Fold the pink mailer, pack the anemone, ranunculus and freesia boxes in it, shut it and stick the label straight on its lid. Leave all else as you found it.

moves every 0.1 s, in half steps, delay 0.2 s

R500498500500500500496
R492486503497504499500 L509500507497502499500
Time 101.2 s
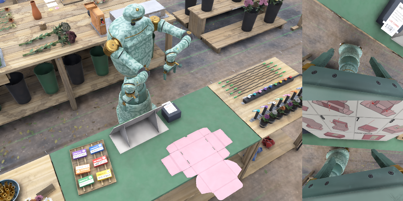C547 R457862572500600501432500427110e480835634 L532857651501600500432500427110e570805713

R479464507492510496495e521464499 L525500517494504496497
R466438512488514491500 L544500527490506491500
R456420513485520488494 L559500534487510488500
R450412514483524489500 L567500538485512486500
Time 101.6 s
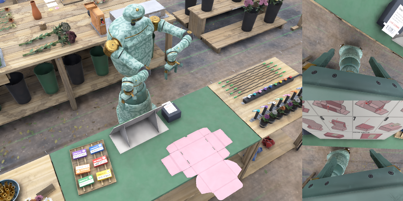C547 R454855573503600496427499431101e484828634 L538858654504600496430500429107e572806718

R448408514483524489494 L570502541485512486493
R448406514483524489500 L572502542485512486500
R448408514483524489491 L572502542485512486500e509526592
R448410514483524489500 L570500541485510486500
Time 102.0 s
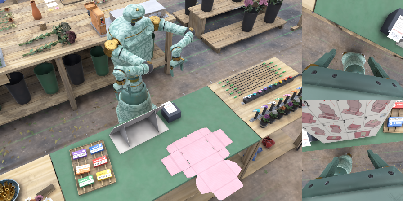C547 R444836576510598482417499444089e488812628 L552858662513598484424499435100e577809736

R448410514483524489500 L567500538485510486500
R455420512485520493500 L556502531487510488500
R465438510487516494500 L543502525490508491500
R479464505492510496500 L526500514494504494500
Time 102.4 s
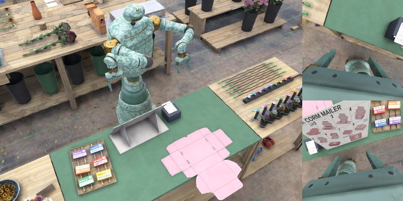C547 R433818578514594469409500459080e487795622 L566858670520594472419500442100e577813754

R490484501
hold
hold
hold
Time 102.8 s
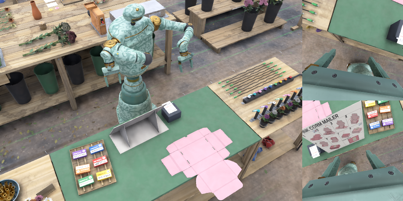C547 R431813579514593465407500463080e486790621 L569858671522593469418500443100e577814758

R498498501
R494492500498500501500
R487480498495498504500
R477464495493496509500e491486486
R468450494490494514500e484484478
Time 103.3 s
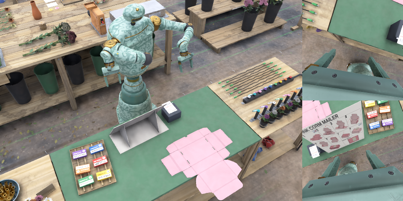C547 R430812579513592464407499463080e485789620 L569858671522593469418500443100e577814758

R459436498485492518500e481478475
R450424503485492522500e481472475
R441412508484494527500e470464470
R432402518484496531500e465462466
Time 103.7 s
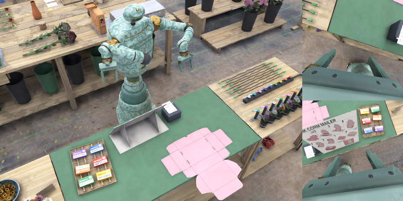C547 R423801578505590457410486459080e481784616 L569858671522593469418500443100e577814758

R424396531485498535500e459458463
R421392547489500540500e453458464
R419390565492502543500e449454465
R421392581497506546500e444452467 L501500502
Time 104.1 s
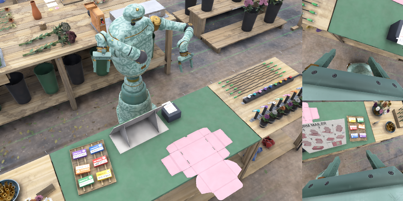C547 R408780583486584447417461459080e473774608 L569858671522593469418500443100e577814758

R425394599504512547500e433450466
R431402618512518547500e426456465
R444412630520522544500e421456469
R461424637527526539500e417458474
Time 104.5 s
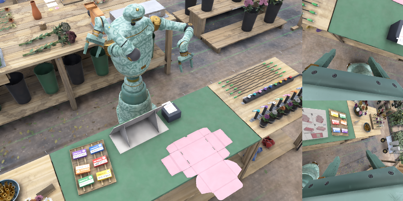C547 R392757601457574448433436463080e460764602 L569858671522593469418500443100e577813758

R481432643534532535500e414462478
R501446640541536526500e410470479
R520456633547538517500e404474481
R540466618550540510500e399480485
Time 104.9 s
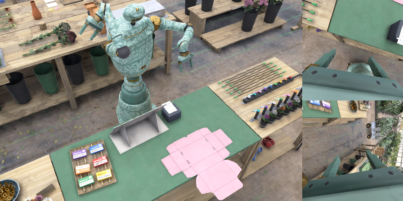C547 R386741630430567474444427461080e442755598 L569858671522593469418500443100e577814758

R556474599551540501500e400488489
R570480577552542490500e404496492
R578484553551542482500e404502494
R581488526549540476500e407508495
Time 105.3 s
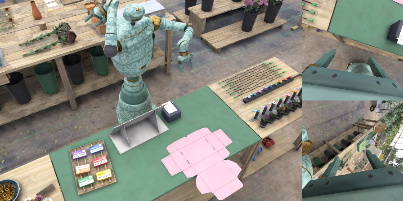C547 R396735653426565517436439453080e423752596 L569858672522593469418500443100e577814758

R581494501545540471500e410516498
R578498481540538469500e415522500
R570502463535536466500e424524501
R560504449530534466500e429528502
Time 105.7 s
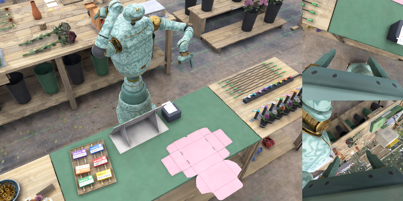C547 R413732657448563558415467459080e405755595 L569858672522593469418500443100e577814758

R549508440526532465500e436530504
R539512437523528469500e443532506
R532514435518526472500e451530505
R524516436514522474500e459530504
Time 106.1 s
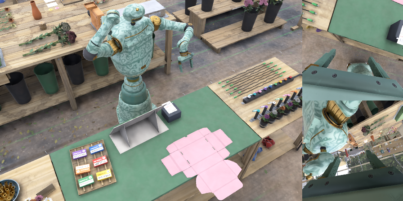C547 R425734646479556580403496477080e391761596 L569858671522593469418500443100e577814758

R518518443511520477500e465528504
R512518451509516482500e472524504
R507514461505512485500e478518504
R505512471505510490500e484516502
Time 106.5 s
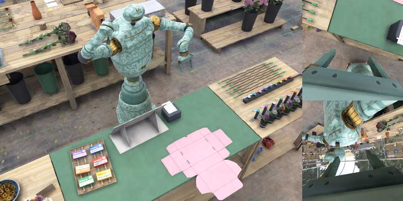C547 R430737633501549587401515493080e384767596 L569858671522593469418500443100e577814758

R504508482502506493500e490510501
R501504491
hold
hold
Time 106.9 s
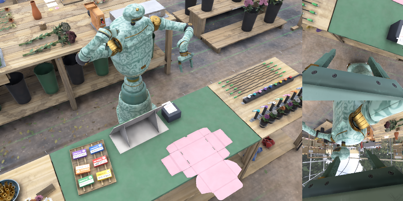C547 R431739627510546588403522499080e381769597 L569858671522593469418500443100e577813758

hold
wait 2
B503500498
B506500496
B510500494
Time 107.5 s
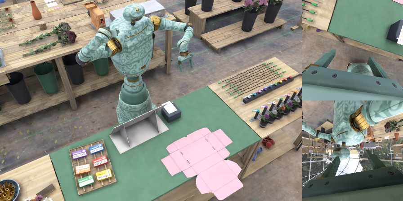C547 R431739627510547588403522499080e382769597 L569858671522593469418500443100e577813758

B512500492
B516500489
B519500487
B521500486
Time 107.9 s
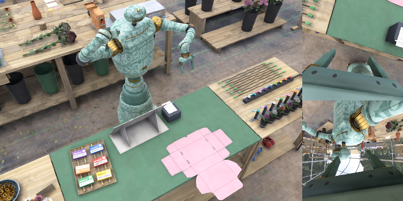C547 R432739624512547588403522501080e383769595 L572858665521593469416500445100e582813751

B523500484
B526500483
B528499481
R501500497 B529499481
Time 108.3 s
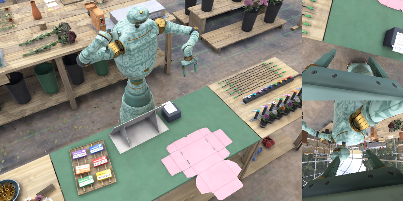C547 R435739619516547587403522506080e384769591 L577858653520593468414500449100e590813738

B531500480
B532500479
B531499479
B531499479
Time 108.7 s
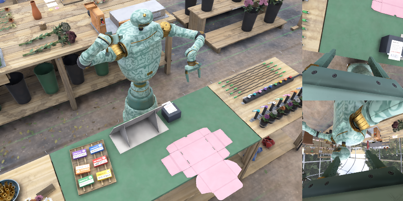C547 R439739610521547586403522511080e386769586 L582858636518593467411500454100e601813721

B532500479
B531500479
B530500480
B528499481
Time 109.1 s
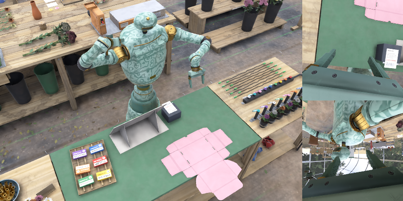C547 R442740602526547585404522517080e388769581 L586858619515593466408500460100e610813702

B527499482
B525500483
B522500485
B520500487
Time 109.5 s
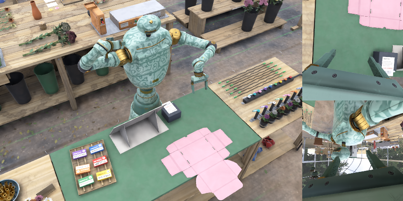C547 R444740594531547583405522522080e389769577 L589858603514593465406500465100e617813686

B517500489
B514500491
B510500493
B507500495
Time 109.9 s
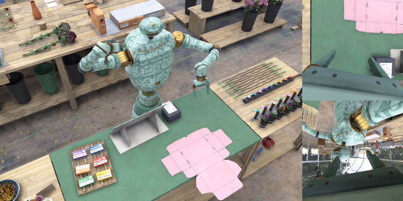C547 R445740589533547582406522526080e390769574 L591858594512593464405500468100e622813675

B504500497
hold
hold
hold
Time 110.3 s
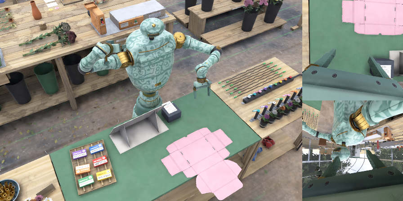C547 R446740588534547582406522527080e390769573 L591858591512593464405500469100e623813672

R519520500492496501500 L496506489500498500500
R541542496481492500500e517498483 L493514475
R559560492470490500500e523492481 L488522460500496500500
R569570490466488499500 L485526450498494501500
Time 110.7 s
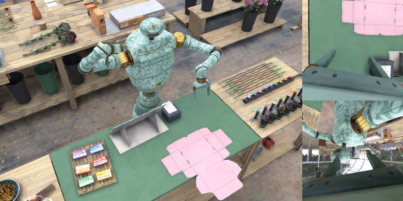C547 R449744588532552579405524522080e391769572 L590860589512593464405500468100e622815669

R574576493464486500500 L483528447497492499500
R574578493462486501500 L483530445497492499500
R575578490462486501500 L481530441497494499500
R575578490462486501500e537476485 L481532441498494501500
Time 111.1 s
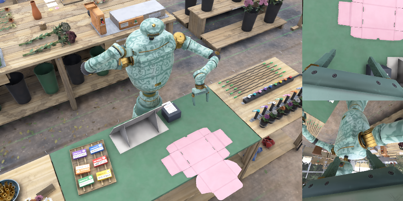C547 R465759586524571566404527506080e397766568 L587866577514592464407500463100e617819659

R575578490462486501500e540474486 L481532441500494500500
R575578490461488499500e543478485 L481530441497492499500
R575578490463488498500e547480483 L481530441497492499500
R575578490463486498500 L481530441497494499500
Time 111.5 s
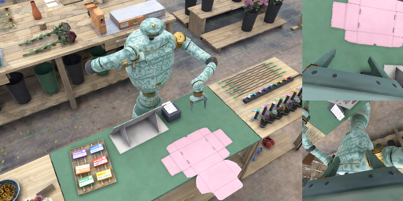C547 R481776584517586547404526489080e406761564 L583872565516592465409500459100e610823647

R575578490462486501500 L481530441497494499500
R576578492462488501500 L481532441497492499500
R576578492461488499500 L482532443498492501500
R575578490463486498500 L484534444498494501500
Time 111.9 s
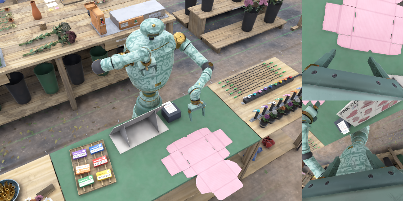C547 R496793582513596525406520472080e419757560 L579879552519592465411500454100e601827637

R575578490463486498500 L487538445497494499500
R577578490461486499500e592482497 L490544448
R575576490461488499500e594482503 L496546459
R571572492463488498500 L501544468
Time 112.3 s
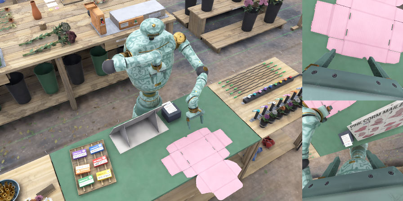C547 R512809580512599500410510458080e437754558 L577887540520592465413500450100e589829628

R559560494470490498500 L503536478
R542544494478492499500 L503526484
R522522496489496498500 L501514491
R508506499
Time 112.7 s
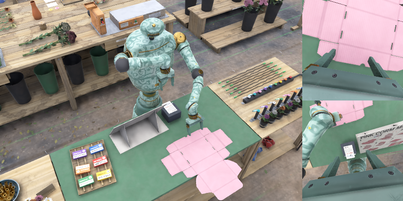C547 R525822579512597480413500450080e454752559 L577895535520592465413500450100e581830624

hold
hold
hold
hold
L501522497
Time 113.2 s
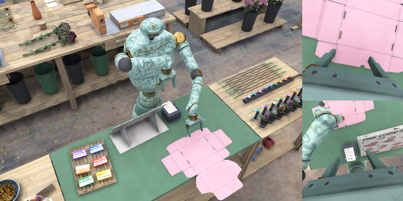C547 R526823578514597478414501449080e456753559 L577896535520591465413500451100e580830623

L502544495
L501548496
L501538496
L500530500
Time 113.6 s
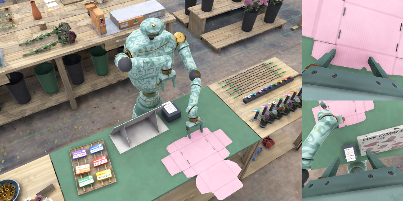C547 R526823578514597478414501450080e456753559 L578903534520592465413500451100e575832622

L500524500
L500512500
L500510500500498500500
hold
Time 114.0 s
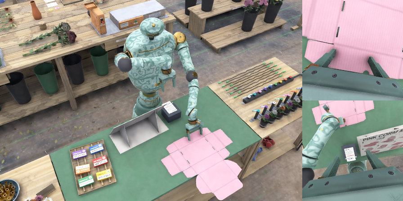C547 R526823579514597478414501450080e456752559 L578907533520591465413500451100e571833621

L501510502
hold
hold
R501500497 L506510523503496503500
L515510548506492506500
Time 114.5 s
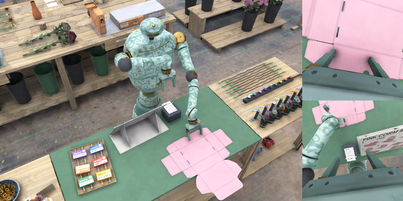C547 R526823579514597478414501450080e456753559 L578907533521591465413500450100e571833621

L523510570511488507500
L524512579512488509500e568514548
L524510581512486509500
L524512581514486510500
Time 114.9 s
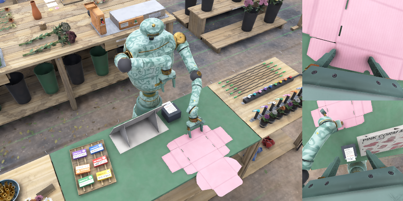C547 R526823578514597478414501450080e455753559 L581907544519593470416500446099e584836629

L522510581512486511500
L521510582512486511500
L519510584514486510500
L519510583513486512500
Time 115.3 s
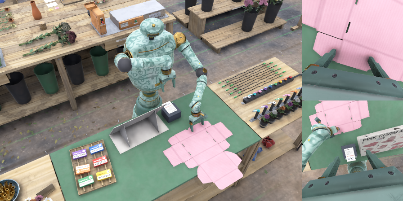C547 R526823578514597478414501450080e456753559 L585907560517596479421500438100e595837639

L518510581513486512500
L517510583512486511500
L517510583510486511500
L514510582510486509500
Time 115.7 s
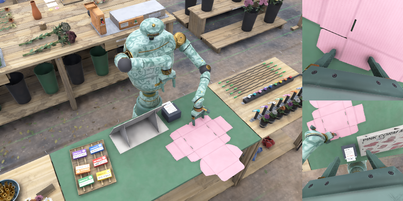C547 R526823578514597478414501450080e456753559 L589908575512599488428500431099e603838650

L512510574506488506500
L509508561503490503500
L505508538
hold
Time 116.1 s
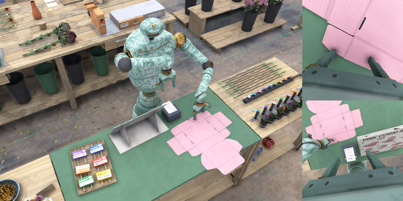C547 R526823578514597478414501450080e456753559 L591908589508599492434499425100e609837661

hold
hold
L506486500
L517466488502502499500
L537464459497508497500
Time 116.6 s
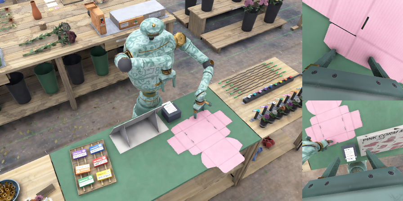C547 R526823578514597478414501450080e456753559 L591908591508599492434499425100e610837662

L552480437494514494495
L562492425491516493500
L566496422490518491495
L568496423490518491500
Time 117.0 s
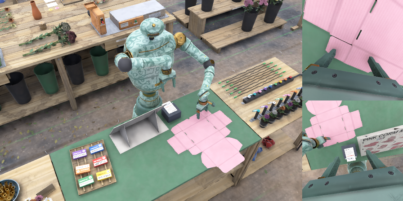C547 R526823578514597478414501450080e456753559 L600903581510599489429499429095e609834656

L568494423490518491500
L566496423490518491500
L561500427490516491500
L543516449492512494500
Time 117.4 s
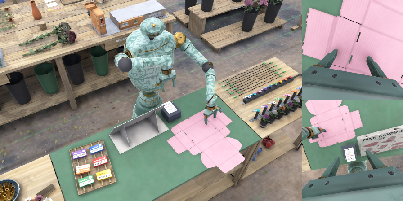C547 R526823578513597478414501450080e456753559 L614902565513598482421500439090e603832644

L524528472
L511530490
L503524497
L500514500499500498500
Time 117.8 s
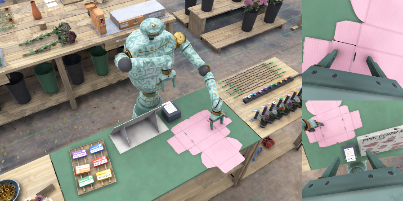C547 R526823578513597478414501450080e456753559 L622906556514596478417499445090e595832635

hold
hold
L507512519501496502500
L513512538501490502500
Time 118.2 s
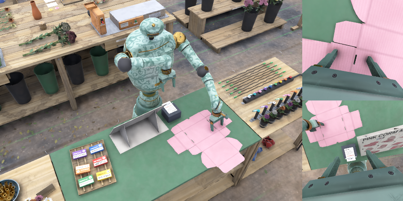C547 R526823579514597478414501450080e456753559 L622907556515596477417500445090e594832634

L519512555503488503500e541508549
L521512560503486503500e539504550
L521512560504486505500e534504549
L519512559504486505500
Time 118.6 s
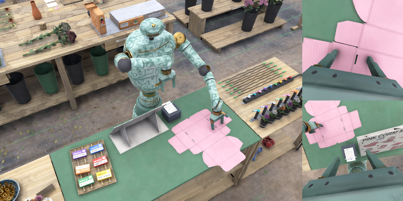C547 R526823578514597478414501450080e455753559 L624907562516596479420500440090e601832642

L517512560506486504500
L518512562504486505500
L518512562504486505500
L515512560504486505500
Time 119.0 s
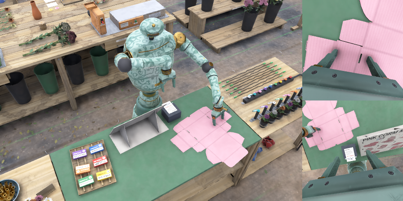C547 R526823578514597478414501450080e456753559 L628907573517597482426500433089e608833652

L511512555504488505500
L510512547503490503500
L505512532503492503500
L502512518
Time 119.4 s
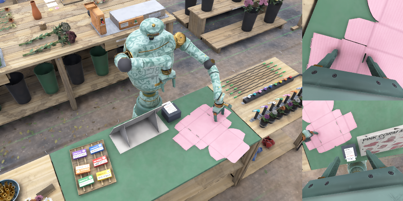C547 R526823578514597478414501450080e456753559 L631908583516597485432500427089e612832660

hold
hold
L504512528501494502500
L507512549501490502500
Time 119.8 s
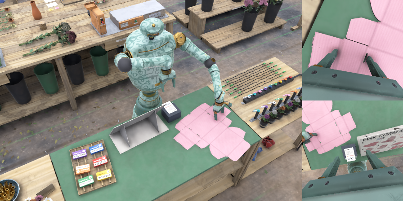C547 R526823578514597478414501450080e456753559 L631908585516598486433500426090e612832661

L508512559501486502500
L508512559501486502500
L508512559501486502500
L508512559501486502500
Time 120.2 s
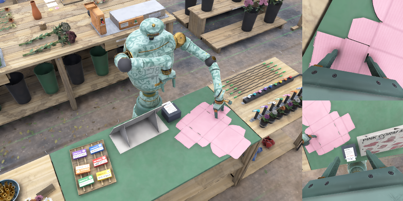C547 R526823578514597478414501450080e456753559 L633908593517598487438500421089e615832670

L508512559501486502500
L508510559501486502500
L508510559501486502500
L508510559501486502500
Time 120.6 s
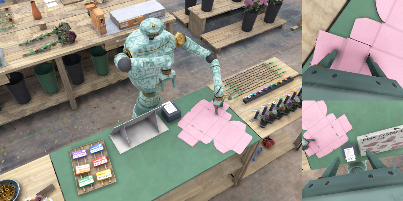C547 R526823578514597478414501450080e456753559 L634908603519598488446500416090e617830679

L508510559501486502500
L507510557501486502500
L507510555501486502500
L505510549501488502500
